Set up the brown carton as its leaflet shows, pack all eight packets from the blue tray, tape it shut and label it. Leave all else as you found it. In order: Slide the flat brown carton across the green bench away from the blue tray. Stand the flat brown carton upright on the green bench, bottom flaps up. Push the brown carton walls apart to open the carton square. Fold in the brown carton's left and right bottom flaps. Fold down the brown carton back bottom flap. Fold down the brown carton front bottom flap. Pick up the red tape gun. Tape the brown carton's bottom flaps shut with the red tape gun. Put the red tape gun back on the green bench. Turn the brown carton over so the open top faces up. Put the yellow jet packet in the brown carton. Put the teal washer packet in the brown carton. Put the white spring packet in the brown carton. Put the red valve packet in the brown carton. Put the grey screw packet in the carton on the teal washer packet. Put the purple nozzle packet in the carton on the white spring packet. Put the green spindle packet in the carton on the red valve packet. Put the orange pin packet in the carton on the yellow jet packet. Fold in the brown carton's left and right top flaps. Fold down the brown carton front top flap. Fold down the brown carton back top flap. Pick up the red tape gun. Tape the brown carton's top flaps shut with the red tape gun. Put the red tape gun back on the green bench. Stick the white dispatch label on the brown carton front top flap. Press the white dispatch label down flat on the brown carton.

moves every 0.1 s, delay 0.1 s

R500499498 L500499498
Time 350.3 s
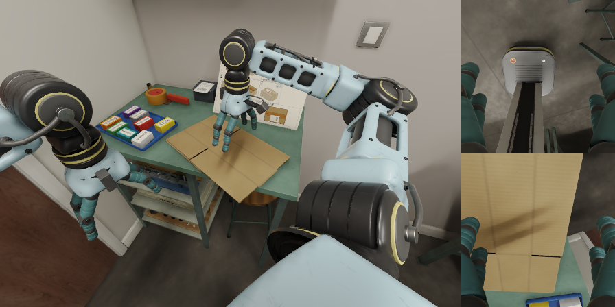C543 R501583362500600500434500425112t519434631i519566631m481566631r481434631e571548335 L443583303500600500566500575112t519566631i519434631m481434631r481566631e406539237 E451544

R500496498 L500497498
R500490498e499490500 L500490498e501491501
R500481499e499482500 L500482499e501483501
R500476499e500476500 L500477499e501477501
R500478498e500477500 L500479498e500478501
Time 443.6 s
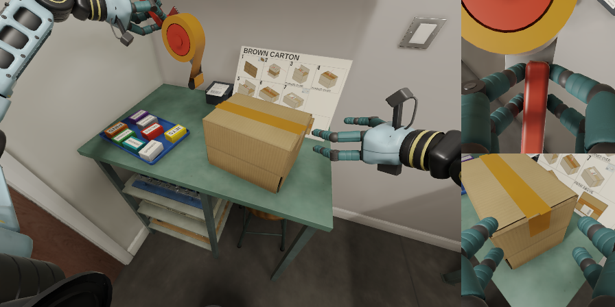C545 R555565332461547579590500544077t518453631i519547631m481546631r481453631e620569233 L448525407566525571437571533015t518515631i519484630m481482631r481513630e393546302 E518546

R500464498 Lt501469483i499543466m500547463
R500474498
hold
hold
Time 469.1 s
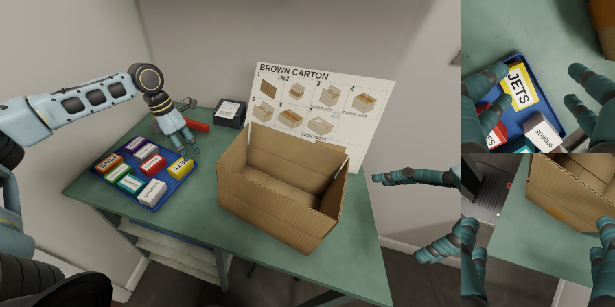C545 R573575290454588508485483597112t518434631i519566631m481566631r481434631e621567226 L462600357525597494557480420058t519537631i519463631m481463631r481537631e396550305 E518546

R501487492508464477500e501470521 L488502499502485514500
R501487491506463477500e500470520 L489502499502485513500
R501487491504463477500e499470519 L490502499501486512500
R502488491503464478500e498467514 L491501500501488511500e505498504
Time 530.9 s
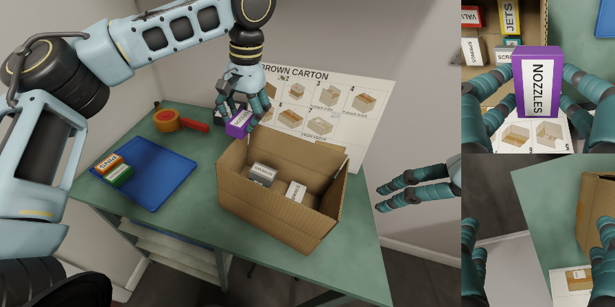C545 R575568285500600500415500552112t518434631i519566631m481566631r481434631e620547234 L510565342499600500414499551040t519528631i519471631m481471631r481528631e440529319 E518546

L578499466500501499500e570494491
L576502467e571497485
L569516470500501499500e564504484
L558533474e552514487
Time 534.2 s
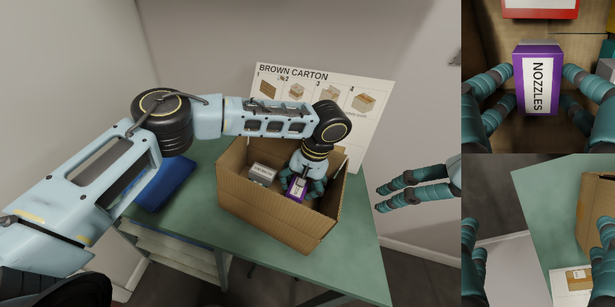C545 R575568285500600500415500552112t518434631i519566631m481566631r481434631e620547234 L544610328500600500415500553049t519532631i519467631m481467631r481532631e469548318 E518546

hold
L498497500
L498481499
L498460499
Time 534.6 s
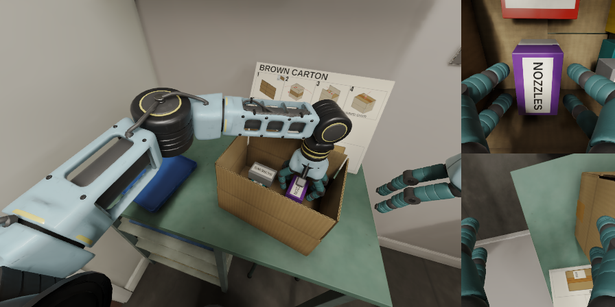C545 R575568285500600500415500552112t518434631i519566631m481566631r481434631e620547234 L544610328500600500415500553055t519536631i519464631m481464631r481536631e468547318 E518546

L499438499e502470495
L499423499
L498415499
L493414499t500506500i500494500m500494500r500506500
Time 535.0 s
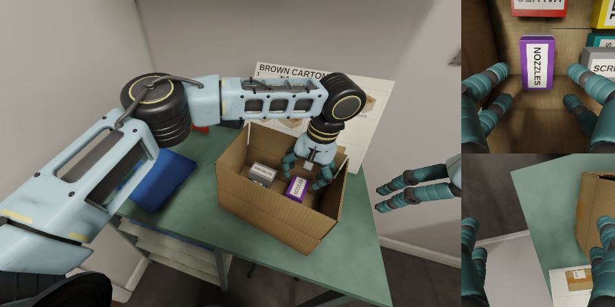C545 R575568285500600500415500552112t518434631i519566631m481566631r481434631e620547234 L545590328500600500415500553056t519536631i519464631m481464631r481536631e469537316 E518546

L474427502500497500500t500516500i500484500m500484500r500516500
L451444506500493500500e461476506
L428466510500490501500t500510500e437485513
L415484512500488501500e423494513
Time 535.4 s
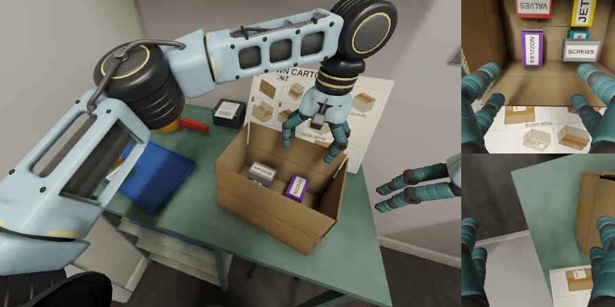C545 R575568285500600500415500552112t518434631i519566631m481566631r481434631e620547235 L536567330501600500413500549083t519550631i519451631m481451631r481549631e458528317 E518546

L408496512499487501500i500498500e417503509
L407501512499487501500e416506501
L407502512499486501500
L407503512499485501500
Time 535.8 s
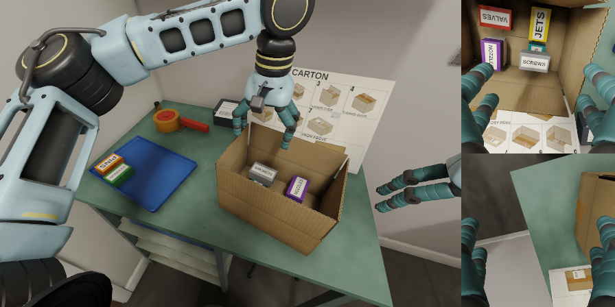C545 R575568285500600500415500552112t518434631i519566631m481566631r481434631e621547234 L508565334501600501407501537088t519552631i519448631m481448631r481552631e431529318 E518546

L407507512499481501500
L407512512499476501500
L409518512499470501500e433521468
L410522511500464501500
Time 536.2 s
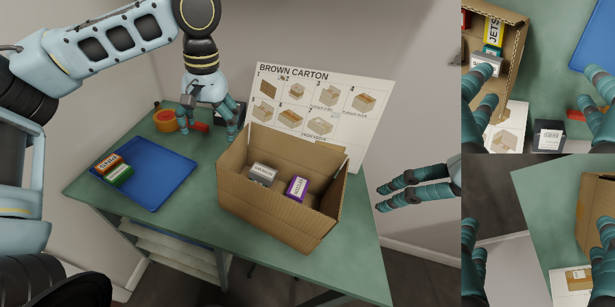C545 R575568285500600500415500552112t518434631i519566631m481566631r481434631e621547234 L478567338501600500401501516088t519552631i519448631m481448631r481552631e406536311 E518546

L411526511499460501500
L412529511499457501500
L412531511499456501500
L412531511500455502500
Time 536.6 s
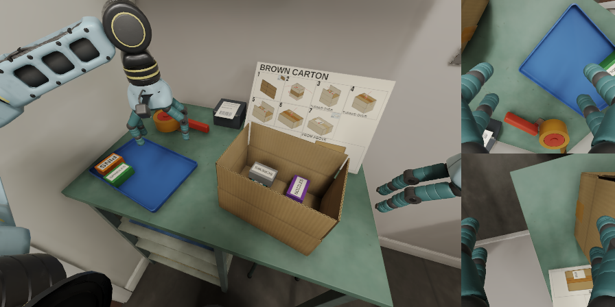C545 R575568285500600500415500552112t518434631i519566631m481566631r481434631e621547234 L450575343502600500404502472088t519552631i519448631m481448631r481552631e389544297 E518546

L412531511500455502500
L414531510500455502500
L420535509500459501500
L431540508500464501500
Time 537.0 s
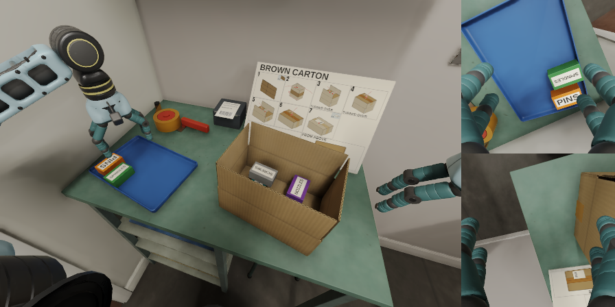C545 R575568285500600500415500552112t518434631i519566631m481566631r481434631e621547235 L422585347501600500429501430088t519552631i519448631m481448631r481552631e380550284 E518546

L451545505500474501500
L470545503500484501500
L486533500
L495518499
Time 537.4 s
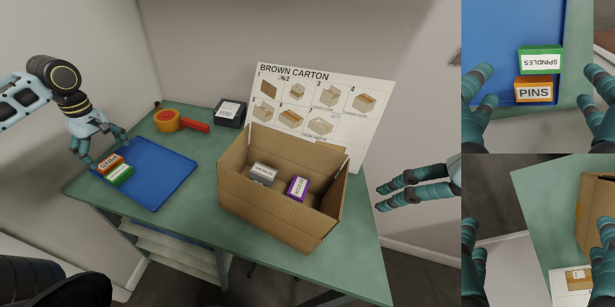C545 R575568285500600500415500552112t518434631i519566631m481566631r481434631e621547235 L407599349501600500452500413088t519552631i519448631m481448631r481552631e378553278 E518546

hold
hold
hold
hold
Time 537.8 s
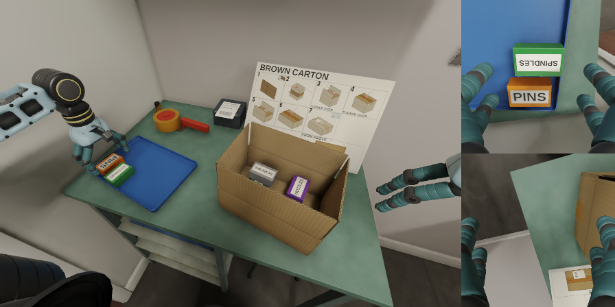C545 R575568285500600500415500552112t518434631i519566631m481566631r481434631e621547235 L406602349500600500452500412088t519552631i519448631m481448631r481552631e378553278 E518546

hold
L501500499
L502500499
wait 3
L500513498
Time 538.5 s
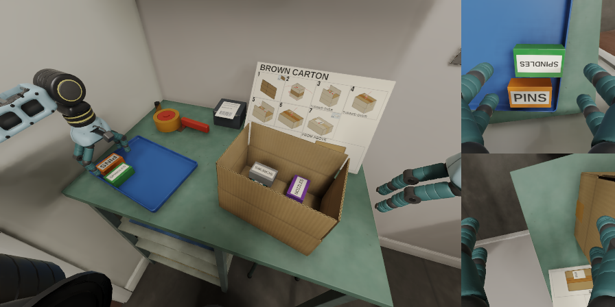C545 R575568285500600500415500552112t518434631i519566631m481566631r481434631e621547235 L406602349500600500452500412088t519552631i519448631m481448631r481552631e378553278 E518546

L500527498
L500537498
L500536499
L500533499
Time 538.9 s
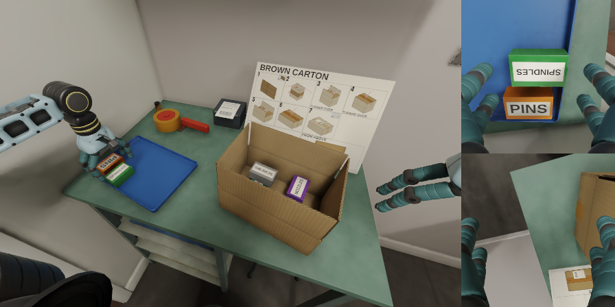C545 R575568285500600500415500552112t518434631i519566631m481566631r481434631e621547235 L406612349500600500452500412088t519552631i519448631m481448631r481552631e378553278 E518546

L500527499
L501518499
L501509498
hold
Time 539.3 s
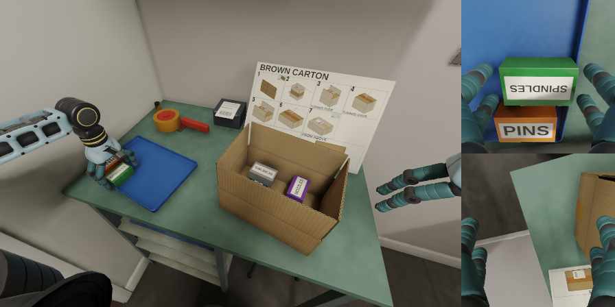C545 R575568285500600500415500552112t518434631i519566631m481566631r481434631e621547235 L406619349500600500452500412088t519552631i519448631m481448631r481552631e378554278 E518546

Lt500494500i500505500m500505500r500494500
hold
L500499499500499500500t500494500i500505500
Lt500494500i500505500m500505500r500494500
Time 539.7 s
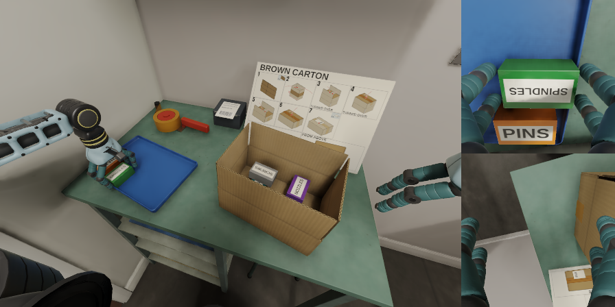C545 R575568285500600500415500552112t518434631i519566631m481566631r481434631e621547235 L406619349500600500453500412078t519547631i519452631m481452631r481547631e378554278 E518546

Lt500494500i500505500m500505500r500494500
Lt500499500i500505500m500505500r500494500
Lt500499500i500501500m500501500r500499500
Lt500495500i500507500m500507500r500493500
Lt500490500i500514500m500514500r500486500
Lt500487499i500519499m500519499r500481499
hold
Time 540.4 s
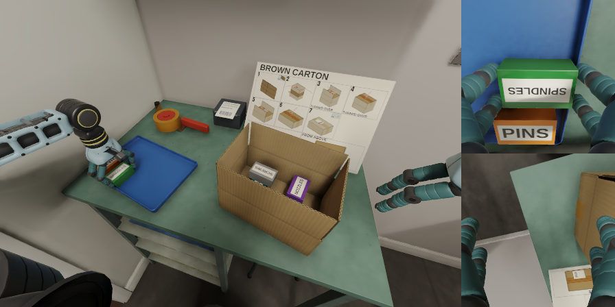C545 R575568285500600500415500552112t518434631i519566631m481566631r481434631e621547235 L406619349500600500453500412069t519542631i519456631m481456631r481542631e378554278 E518546

hold
Li500519499
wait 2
L500481499
L501463499
L507443498500497500500
L516435494500492500500
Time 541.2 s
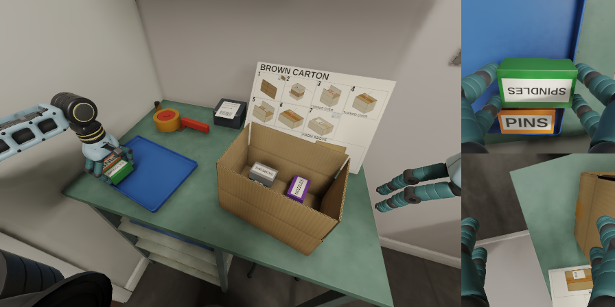C545 R575568285500600500415501552112t518434631i519566631m481566631r481434631e621547234 L407611349501600500454500411069t519542631i519456631m481456631r481542631e378553277 E518546

L535434488500482501500
L553440483500472501500
L568449479500463501500
L575455476500459500500
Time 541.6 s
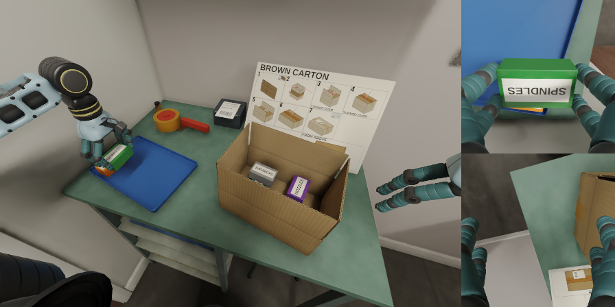C545 R575568285500600500415500552112t518434631i519566631m481566631r481434631e621547235 L421591345499600500478500402069t519542631i519456631m481456631r481542631e380551282 E518546

L578458475500457499500
L579460474500457499500e525485541
L579460474500457499500e531480544
L580461474500458499500e539474546
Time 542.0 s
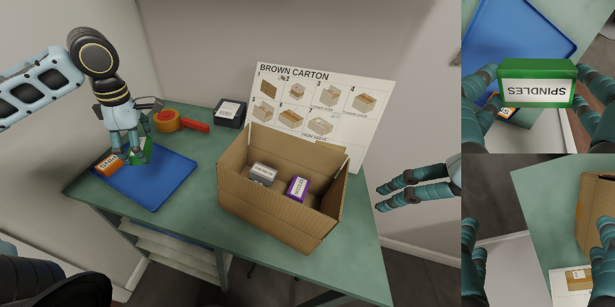C545 R575568285500600500415501552112t518434631i519566631m481566631r481434631e621547234 L446579337500600500526500403069t519542631i519456631m481456631r481542631e387547294 E518546

L580463474500459500500e546472546
L581467474500463499500e552470543
L581473473500468499500e558471539
L581480473500475499500e562472534
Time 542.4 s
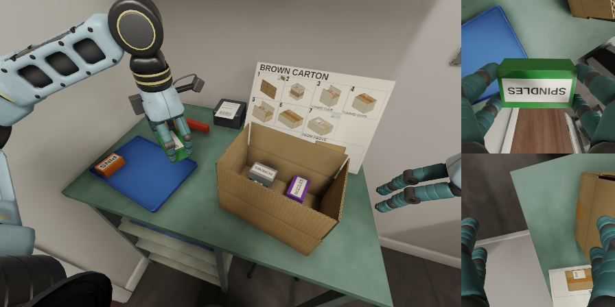C545 R575568285500600500415501552112t518434631i519566631m481566631r481434631e621547234 L471568329499600500564501423069t519542631i519456631m481456631r481542631e402538308 E518546

L581487473500481499500e566474529
L582492473500486499500e569477524
L582495473500489499500e573480518
L582497473500491499500e575482511
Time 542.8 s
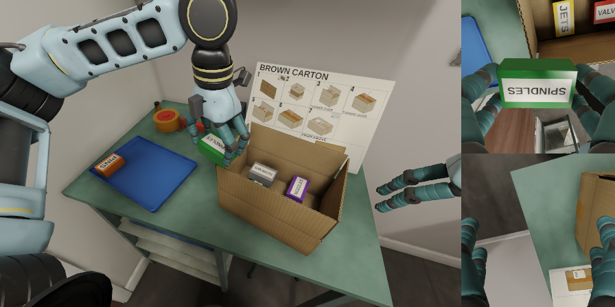C545 R575568285500600500415500552112t518434631i519566631m481566631r481434631e621547234 L497565321499600500577501436069t519542631i519456631m481456631r481542631e424530317 E518546

L581498473500491499500e576484504
L580501474500491499500e576488498
L572514476500492499500e569496496
L562531479500493499500e558507496
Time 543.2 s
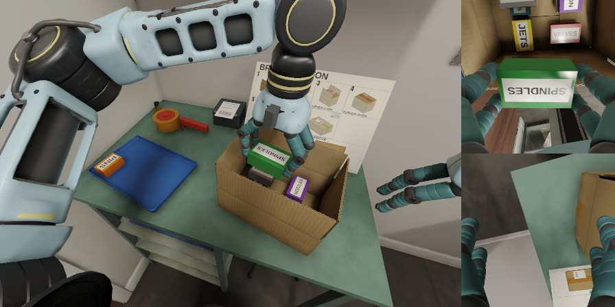C545 R575568285500600500415500552112t518434631i519566631m481566631r481434631e620547235 L523565313499600500583501444069t519542631i519456631m481456631r481542631e448525317 E518546

L541551486e537518501
L522566492e518527506
L507575497e506531509
L500577498e502533509
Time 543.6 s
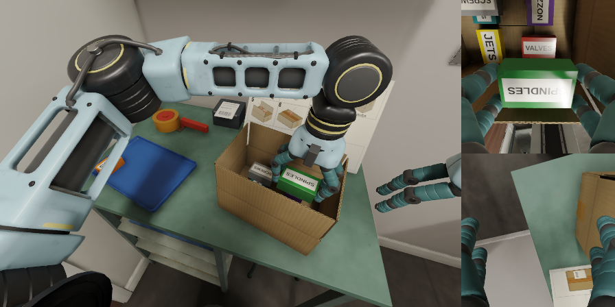C545 R575568285500600500415500552112t518434631i519566631m481566631r481434631e620547235 L533585310499600500585501447069t519542631i519456631m481456631r481542631e458532318 E518546

L499568498e501529507
L499555498
L499541498
L499530499
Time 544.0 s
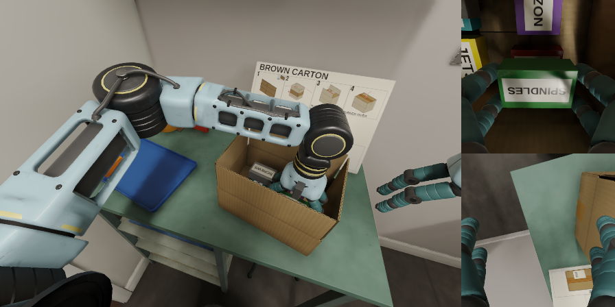C545 R575568285500600500415500552112t518434631i519566631m481566631r481434631e620547234 L533605310499600500585501447069t519542631i519456631m481456631r481542631e459541320 E518546

L498518499
hold
L499502499
hold
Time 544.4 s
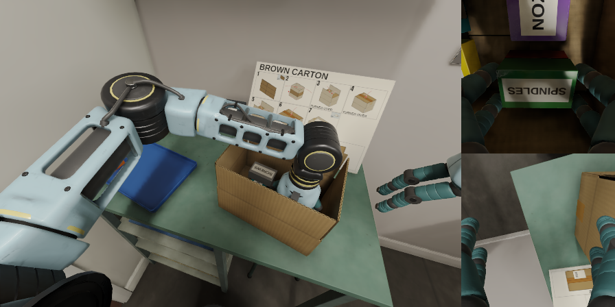C545 R575568285500600500415500552112t518434631i519566631m481566631r481434631e620547234 L533610310499600500585500447069t519542631i519456631m481456631r481542631e459543321 E518546

hold
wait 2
L498498500
L497498500
hold
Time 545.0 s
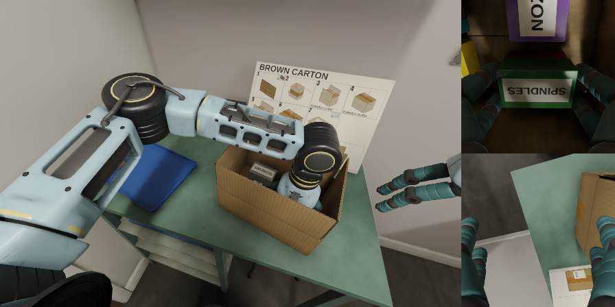C545 R575568285500600500415500552112t518434631i519566631m481566631r481434631e620547234 L533610310499600500585500447069t519542631i519456631m481456631r481542631e459543321 E518546

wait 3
L499499499t500494500i500509500m500509500r500491500
Lt500499500i500499500m500499500r500499500
Lt500502500i500498500m500498500r500502500
Lt500504500i500496500m500496500r500504500
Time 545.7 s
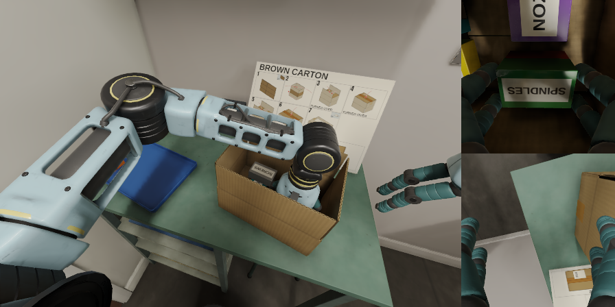C545 R575568285500600500415500552112t518434631i519566631m481566631r481434631e620547234 L533610310499600500585500447073t519543631i519454631m481454631r481543631e459543321 E518546

Lt500509500i500493500m500493500r500509500
hold
Lt500504500i500498500m500498500r500505500
hold
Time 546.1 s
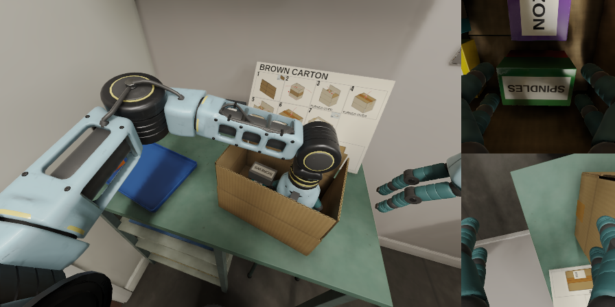C545 R575568285500600500415500552112t518434631i519566631m481566631r481434631e620547235 L533610310499600500585500447086t519551631i519448631m481448631r481550631e459543321 E518546

L498490499
L498472499
L498450499
L499433499e497470494
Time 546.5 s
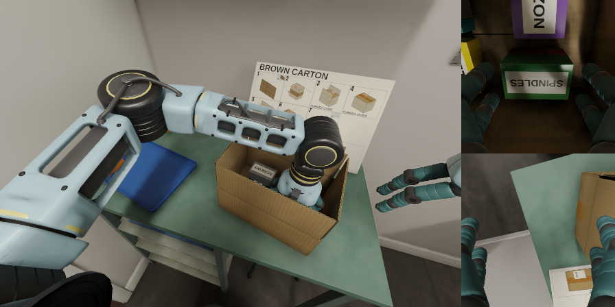C545 R575568285500600500415500552112t518434631i519566631m481566631r481434631e620547234 L533603310500600500585500447086t519551631i519449631m481449631r481551631e458540320 E518546

L499422500e497466492
L498416500e500463489
L488421503500500500500t500487500i500512500m500511500r500489500
L470431508
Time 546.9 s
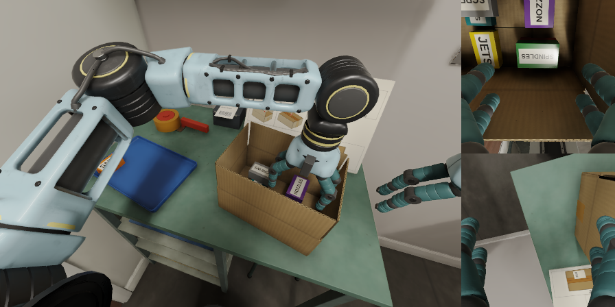C545 R575568285500600500415500552112t518434631i519566631m481566631r481434631e620547235 L533577310500600500585500447080t519548631i519451631m481451631r481549631e456529318 E518546

L449450516t500495500i500511500m500511500r500489500e454478497
L431471523t500497500i500504500m500504500r500496500e436486498
L420488527500499501500m500501500r500499500e426496497
L415497528t500494500i500506500m500505500r500495500e423508495
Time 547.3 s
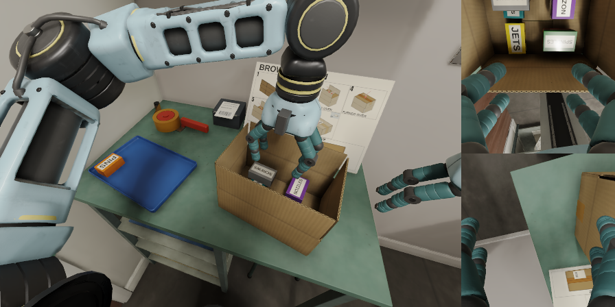C545 R575568285500600500415500552112t518434631i519566631m481566631r481434631e620547235 L514564317501600500585500447062t519539631i519460631m481460631r481540631e438523317 E518546

L414501528t500499500i500501500m500501500r500500499e424515490
L415503529500499501500t500495499i500507499m500508499r500493499e427520485
L415505529t500501500i500499500m500500499r500501500e431522479
L415508528m500499500r500501500
